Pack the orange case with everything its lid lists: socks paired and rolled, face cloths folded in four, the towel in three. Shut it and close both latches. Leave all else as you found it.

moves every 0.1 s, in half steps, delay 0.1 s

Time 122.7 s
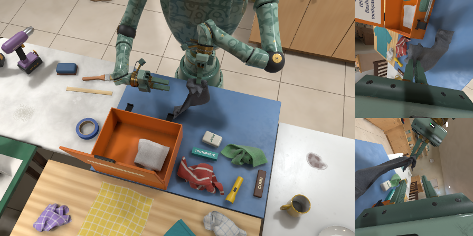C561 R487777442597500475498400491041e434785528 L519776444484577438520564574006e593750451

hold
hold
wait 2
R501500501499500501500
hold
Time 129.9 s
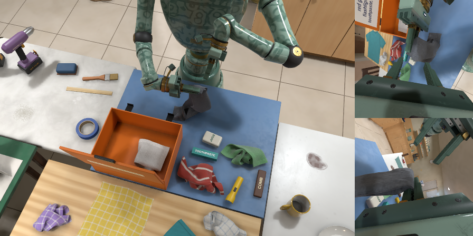C561 R520779435597500474499400495004e454789521 L528769447468582453520554582054e612745454

L529498490521516519500
R500498500 L526500490522516521500
L520502492523512522500
L516504494523508522504
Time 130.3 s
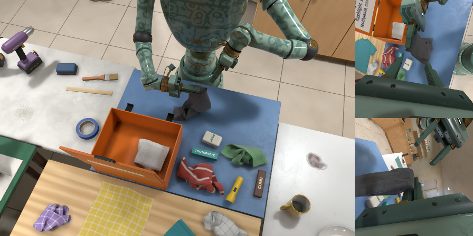C561 R520779435597500474499400495004e454788521 L534769445451582472523543587059e629747465

L514506495525508524500
L514506495526508525500
L516504494525506524500
L514504492525506524503
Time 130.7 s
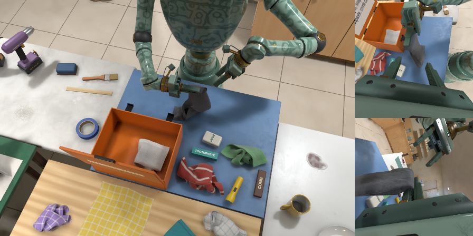C561 R520779435597500474499400495004e453788521 L537770443435576491522529593063e638747473

L513504493525506524500
L514504495525506524500
L516504494525506524500
L517502492523508525503
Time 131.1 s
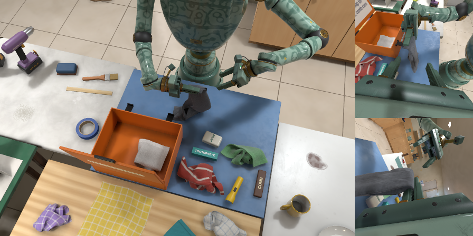C561 R520779435597500474499400495004e454788521 L540771441422563508522515596066e642748478

L516502494523508525500
L516502494523506522500
L509500497515504513500
hold
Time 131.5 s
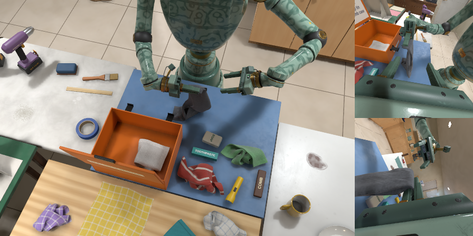C561 R520779435597500474499400495004e454788521 L544772440413544522525502597069e641752481

L499500501
L500500500
L501500499499500501503
L502502496491502511500
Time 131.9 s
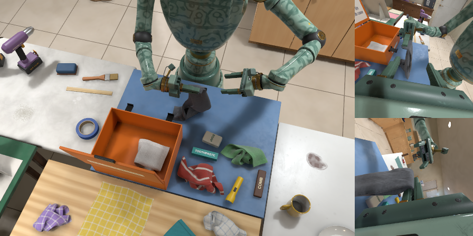C561 R520779435597500474498400495004e454788521 L544772439412542524526500597069e641752480

L503506494484504523500
L504508493481506529500
L506508492479506528503
L506506492479506528500
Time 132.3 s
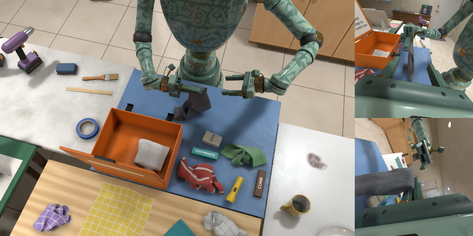C561 R520779435597500474499400495004e454788521 L545773438408531522528514595072e640757483

L504506493479506528500
L504508493481506529500
L504508493481506529504e466546513
L504506493481506526500e457550513
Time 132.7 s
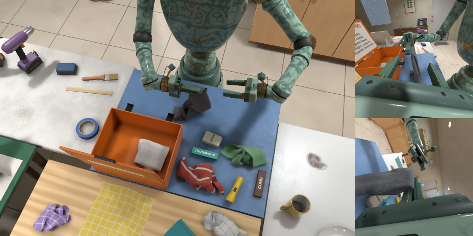C561 R520779435597500474499400495004e454788521 L547775436404514523527535590075e636765486

L506506495479506525500e454546510
L503506497474504519500e456542511
L501504499468500513500
L500502500466500510500
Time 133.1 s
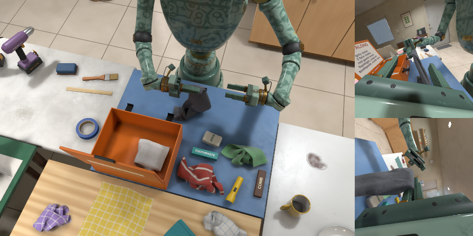C561 R520779435597500474499400495004e454788521 L548776435403500526522555581079e626776489

L500502500464500509503
L499502501464500509500
L499504501466500510500
L500502500466500510500
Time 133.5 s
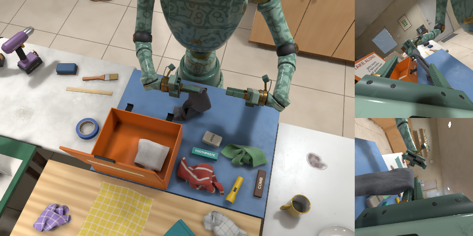C561 R520779435597500474499400495004e454788521 L548777435403500525517576563082e622779490

L501502501466500507500
L500502503464500509500
L499502501464500509500
L500504500466500510500
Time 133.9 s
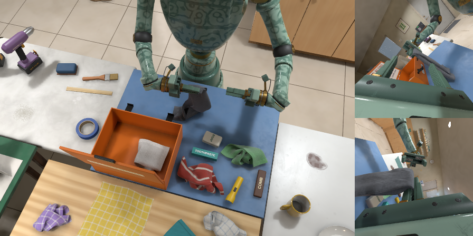C561 R520779435597500474499400495004e454788521 L548778435403500526511591540082e618782491

L500504500466500510503
L499502501464500509500
L501502501464500509500
L500502503467500509500
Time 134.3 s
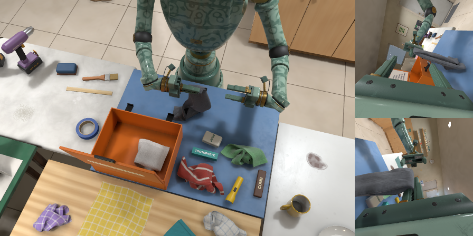C561 R520779435597500474499400495004e454788521 L548778435403500525504599514085e614784492

L500502500469500507500
L500502500480500505500
hold
hold
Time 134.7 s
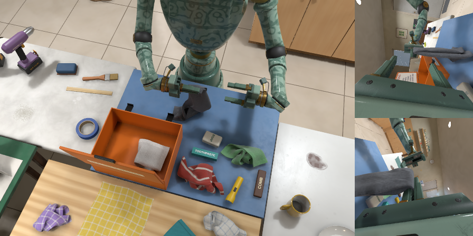C561 R520779435597500474498400495004e454788521 L548779435403500525498600492085e611786492

L499498501
R500496503501500499500 L499496501
R501482504512498495500 L501486504
R501466507522498488500 L505474506
R503458509525498485500 L507468507
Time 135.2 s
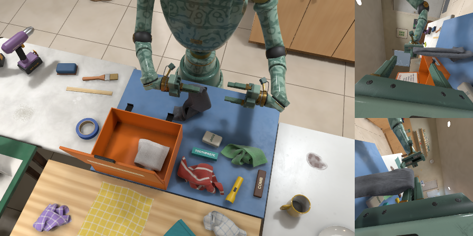C561 R520778436597499475497400491004e453788520 L548778435403500525498600492085e612785492

R503458509525500485500 L505466509
R503458509525500485500 L505468509
R501462510526498484500 L505470506
R501472510526498487500 L504474504
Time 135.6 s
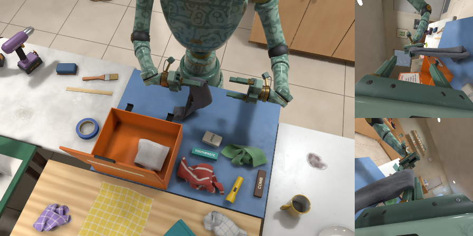C561 R520768438596493474486405473004e451788521 L549771436403500525498600492085e615784493

R503482509524496488500 L504478504
R503486509523496490500 L504482504
R503486509524498491500 L504482502
R501486510524498491500 L504482502
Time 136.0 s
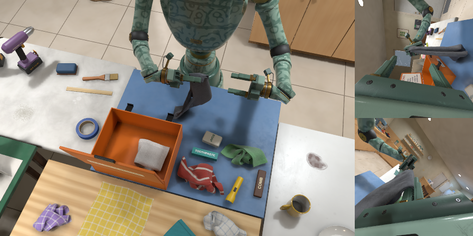C561 R521764439596489475479414455004e449788521 L550766437403500525498600492085e616783492

R501488510523496490500 L503482503
R503488509523496490500 L503482503
R503488509523496490500 L503484503
R501492504514498495500
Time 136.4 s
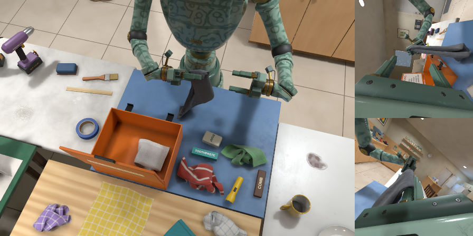C561 R521761441596487475474425439004e447787522 L551762438403500525498600492085e618782492

R500498503504500499500 L501496501
hold
R500500500
hold
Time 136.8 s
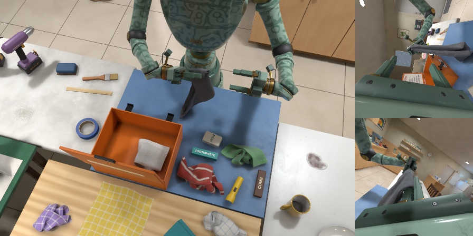C561 R521760442596486475472430434004e446787522 L551761438403500525498600492085e618782492

hold
L499500501
hold
L499500501
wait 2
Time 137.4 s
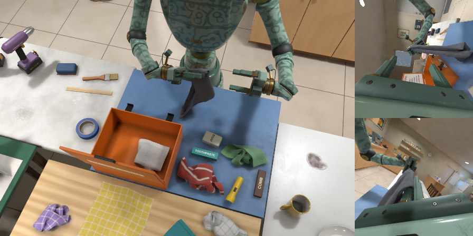C561 R521760442596486475472430434004e446787522 L551761438403500525498600492085e618782492

hold
R499498501529496493500
R499498501557492485500
R500500500564490481500
R500500500563490482500
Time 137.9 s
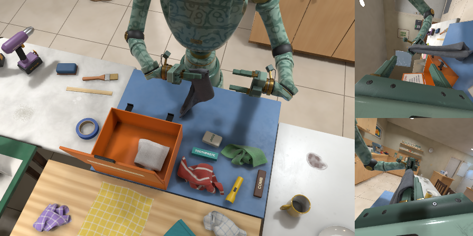C561 R521760442596486475471453417004e444786522 L551761438403500525498600492085e618782492

R501498501564490484500
R500498503566490483500e469482490
R499500501566490483500
R499500499564492484500
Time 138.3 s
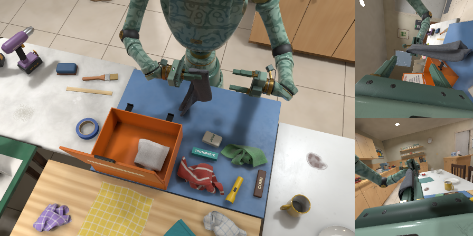C561 R521760442596486475475503403004e438783520 L551761438403500525498600492085e618782492

R500498500563492482500
R501498501564490481500
R500500503566490483500
R499500501564490484500
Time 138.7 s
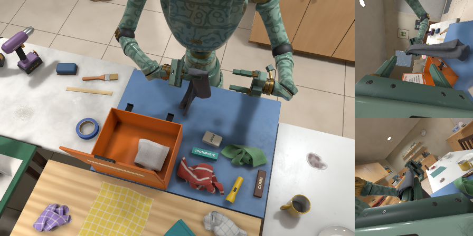C561 R522760442596486474485552416004e433780518 L551761438403500525498600492085e618782492

R500500500563490482500
R500498500564490481500
R500498500564490484500e489490494
R499498501564490484500e496496498
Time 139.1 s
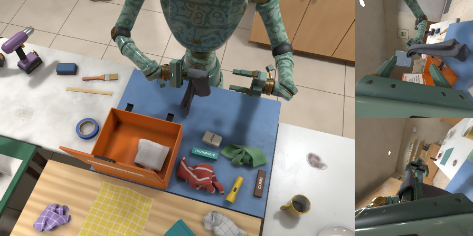C561 R521760442596486475500587451004e429776516 L551761438403500525498600492085e618782492

R500500503564490481500e499500501
R501500501560492482500e500498500
R500500500537496490500
hold
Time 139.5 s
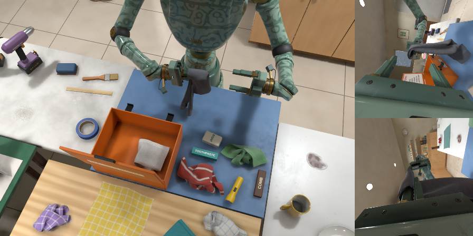C561 R521760442596486474513599494004e429775516 L551761438403500525498600492085e618782492

hold
hold
hold
hold
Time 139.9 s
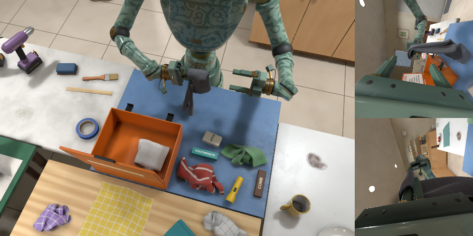C561 R521760442596486474514599496004e428775516 L551761438403500525498600492085e618782492

hold
hold
hold
hold
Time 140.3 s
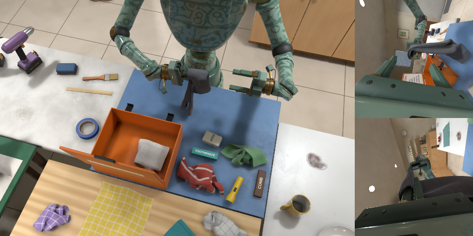C561 R521760442596486474514599496004e428775516 L551761438403500525498600492085e618782492

hold
R501498501527496494500e503504500
R501498501553492486500e506506500
R500498500559490484500e503502500
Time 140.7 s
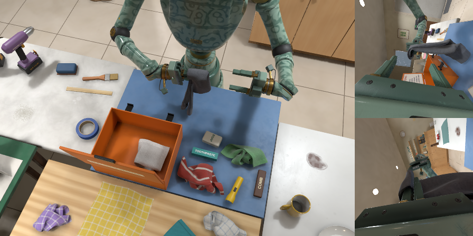C561 R522760442596486474517598510004e429776516 L551761438403500525498600492085e618782492

R499500501559490484500e503502500
R499500501559492484500
R500498500560492485500e497498500
R500498500560492485500e503502500
